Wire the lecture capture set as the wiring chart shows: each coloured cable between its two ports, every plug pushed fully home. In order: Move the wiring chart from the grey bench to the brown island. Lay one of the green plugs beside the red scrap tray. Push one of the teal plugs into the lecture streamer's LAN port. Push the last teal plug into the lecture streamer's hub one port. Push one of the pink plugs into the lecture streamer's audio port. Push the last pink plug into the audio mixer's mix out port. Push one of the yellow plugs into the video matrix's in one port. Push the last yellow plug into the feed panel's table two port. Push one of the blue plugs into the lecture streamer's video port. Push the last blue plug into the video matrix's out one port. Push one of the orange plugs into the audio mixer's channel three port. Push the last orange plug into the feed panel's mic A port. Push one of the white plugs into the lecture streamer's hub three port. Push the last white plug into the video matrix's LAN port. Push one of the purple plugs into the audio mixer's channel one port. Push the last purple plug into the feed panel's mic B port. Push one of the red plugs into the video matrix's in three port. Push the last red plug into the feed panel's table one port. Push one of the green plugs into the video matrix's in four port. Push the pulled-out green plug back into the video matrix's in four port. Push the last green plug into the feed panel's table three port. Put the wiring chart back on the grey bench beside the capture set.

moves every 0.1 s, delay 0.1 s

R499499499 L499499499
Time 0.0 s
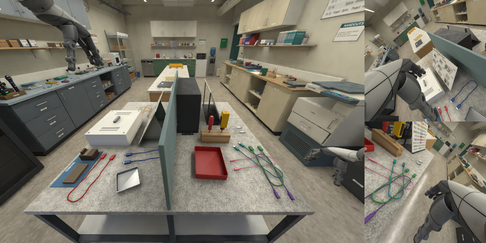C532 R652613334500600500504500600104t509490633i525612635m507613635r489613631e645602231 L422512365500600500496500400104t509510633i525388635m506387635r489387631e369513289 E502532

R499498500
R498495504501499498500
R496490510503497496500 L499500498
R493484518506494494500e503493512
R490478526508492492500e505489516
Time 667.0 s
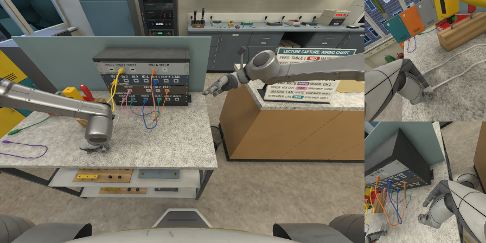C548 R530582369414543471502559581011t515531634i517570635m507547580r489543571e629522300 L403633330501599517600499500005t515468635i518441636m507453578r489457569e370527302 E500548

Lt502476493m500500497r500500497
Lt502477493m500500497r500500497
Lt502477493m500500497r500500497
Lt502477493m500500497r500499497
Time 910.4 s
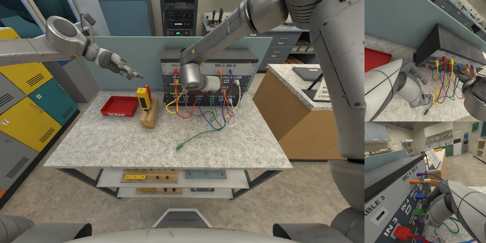C549 R538589396501568573600500498007t515531635i517560636m507548568r489547560e560498323 L457561372584543467499441419018t515473634i516426636m507453580r489457571e366521293 E500548

Rt500517495
Rt500517495
Rt500517495i503484494r500500501
R502499499t500517495
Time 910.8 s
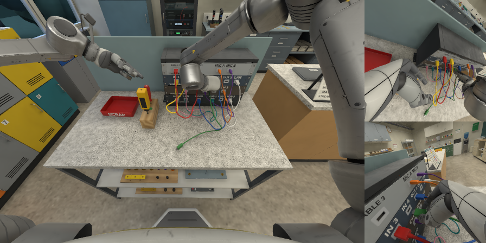C549 R538589396501568573600500498008t515530634i518561635m507549567r489547559e560498323 L457561372584543467499441419018t515473634i516426636m507453580r489457571e366521293 E500548

Rt499517495
Rt500517496i502483494m500499501
Rt500517496
Rt500517496
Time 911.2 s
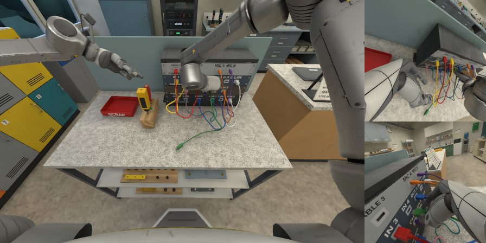C549 R538589396501568573600500498008t515531634i519561636m507549567r489547560e560498323 L457561372584543467499441419018t515473634i516426636m507453580r489457571e366521293 E500548

Rt500517495
Rt500518495
Rt500518495
R501498500500502500500t500517495
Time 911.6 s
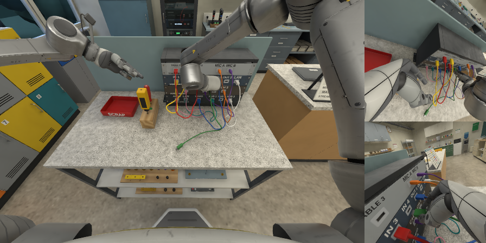C549 R538589396501568573600500498008t515530635i519561636m507548568r489547560e560498323 L457561372584543467499441419018t515473634i516426636m507453580r489457571e366521293 E500548

R501497501499505501500t500517495
R500498502499508502500t500517495
R500498502500508503500t500517495
R500498503500507502500t500517495
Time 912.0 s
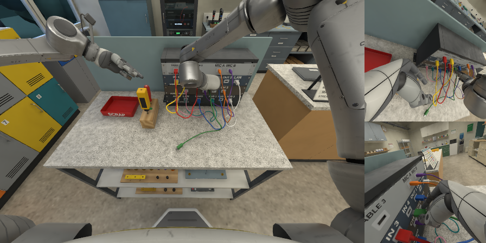C549 R538588397505569572600501492008t515530635i519561636m507548568r489547560e560499324 L457561372584543467499441419018t515473634i516426636m507453580r489457571e366521293 E500548

R501499504500505501500t500517495
R501500504500503501500t500517495
R502499505t500517495
R502499504t500517495
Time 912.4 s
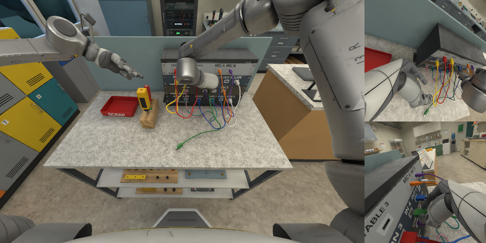C549 R538588399509569572599504484008t515530635i519561636m507548568r489547560e558501325 L457561372584543467499441419018t515473634i516426636m507453580r489457571e366521293 E500548

Rt500517495
Rt500519495i502482493
Rt501522494i503479491 L502499499
Rt501525492i503476489
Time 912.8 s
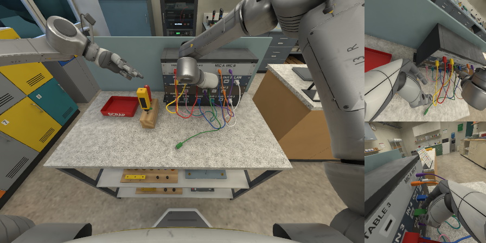C549 R538588400509569572599504484008t515530634i518561636m507548568r489547560e559501325 L457561372584543467499441419018t515473634i516426636m507453580r489457571e366521293 E500548

Rt502528490i501472486
Rt502530489i497470484
Rt503533487i502467482
Rt504534487
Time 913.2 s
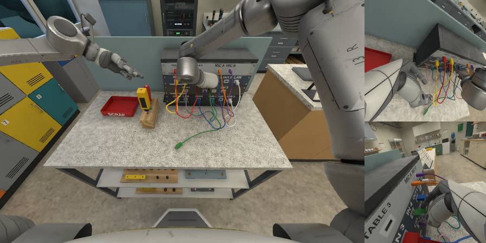C549 R538588400509569572599504484007t515531635i519560636m507548568r489547560e559501325 L457561372584543467499441419018t515473634i516426636m507453580r489457571e366521293 E500548

Rt504534487
Rt504534487
R501499498t504534487
R501499496t504534487
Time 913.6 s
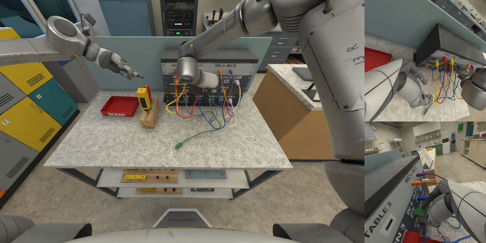C549 R538588400509569572599504484007t515531635i518560636m507548568r489547560e559501325 L457561372584543467499441419018t515473634i516426636m507453580r489457571e366521293 E500548

R501500495t503530489i505471486
R501501497t502522493i503479491m500501499r500500499
R501501501t501516496i502484494
R502500504t502517495
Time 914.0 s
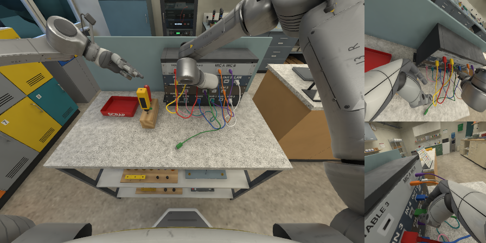C549 R538589399509569572599504484008t515531635i519561636m507549567r489547560e558502325 L457561371584543467499441419018t515473634i516426636m507453580r489457571e366521293 E500548

R502500504t502517495i501483493
Rt502518495i503481493r500500501
Rt502522494i504478491m500499501
Rt503525492i505475489
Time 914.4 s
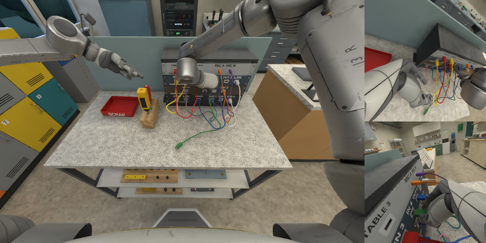C548 R538589400509569572599504484008t515531634i517561636m507549567r489547560e558502326 L457561372584543467499441419018t515473634i516426636m507453580r489457571e366521294 E500548

Rt503529490i506471486
R501499500t503532488i506468483
R501498496t504533487i507467482
R501498495t504534487
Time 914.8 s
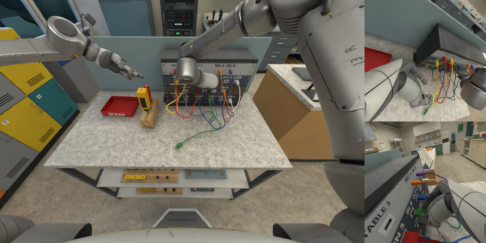C548 R538589400509569572599504484007t515531635i518560636m507548568r489547560e559502326 L457561372584543467499441419018t515473634i516426636m507453580r489457571e366521294 E500548

R501497497t503530489i505472486
R501496500t502522493i504480491m500501499r500500499
R501497504t501517496i502484494
R501499504t502517495i500484493
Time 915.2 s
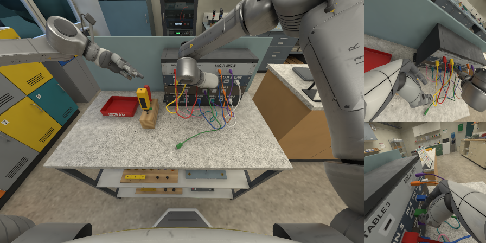C549 R538588399509569572599504484007t515531635i524560636m507549567r489547560e559501325 L457561371584543467499441419018t515473634i516426636m507453580r489457571e366521293 E500548

R501500503t502518495i497482492
Rt503522493i503479491
Rt503525492i504476489m500499501r500500501
Rt503529490i505472487
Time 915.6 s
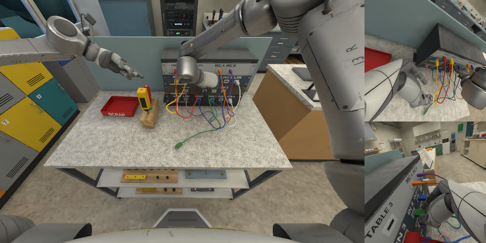C549 R538588401509569572599504484008t515530635i517561636m507549567r489547559e559502325 L457561372584543467499441419018t515473634i516426636m507453580r489457571e366521293 E500548

Rt504532488i505469484
Rt504534487i505467483
R501500501t504534487i506468483
R502500503t504534487
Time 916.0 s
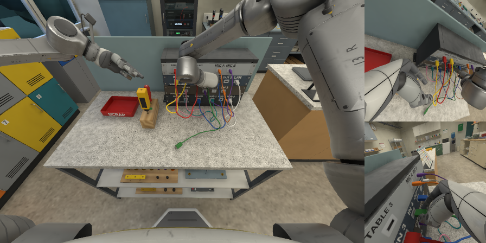C549 R538588401509569572599504484007t515531635i518560636m507548568r489547560e559502325 L457561372584543467499441419018t515473634i516426636m507453580r489457571e366521293 E500548

R503500505t504534487
R503501506t504534487
R503501507t504534487
R502500508t504534487
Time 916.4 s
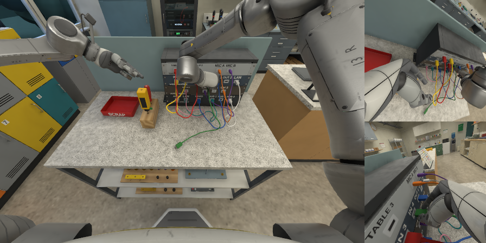C548 R538588402509569572599504484007t515531635i517560636m507548568r489547560e559502326 L457561372584543467499441419018t515473634i516426636m507453580r489457571e366521294 E500548

R502501508500501500500t504534487
R503504507t504535486i506469484
R503504507t504535486
R502500507t504535486
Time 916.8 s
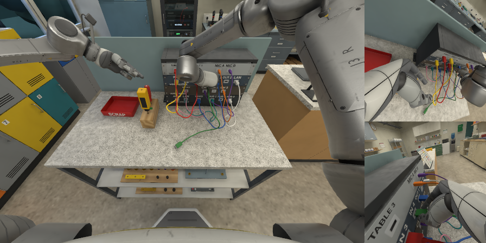C548 R538588403509569571599504484007t515531634i517560636m507548568r489547560e558503327 L457561372584543467499441419018t515473634i516426636m507453580r489457571e366522295 E500548

R502499505t504535486
R503500504t504534486
R503501504t504534486
Rt504534486
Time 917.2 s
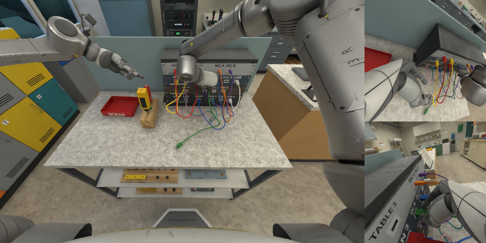C548 R538588403509569571599504484007t515531634i518560636m507548568r489547560e558503327 L457561372584543467499441419018t515473634i516426636m507453580r489457571e366521294 E500548

Rt504534486
R503500504t504534487
Rt504534487
Rt504534487
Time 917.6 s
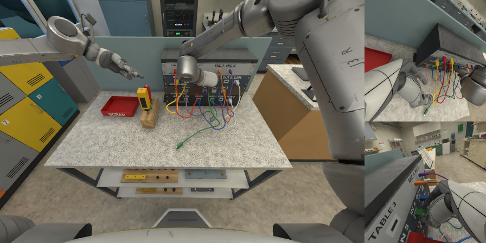C548 R539588403509569571599504484007t515531634i518560636m507548568r489547560e558503327 L457561372584543467499441419018t515473634i516426636m507453580r489457571e366522294 E500548

R502500504t504533488i506470484
R502500503t501516496i502485494 L501499490e498495494
R501499501t500499500i501500500 L500497475
R501498499i501500500 L504500462500499502500
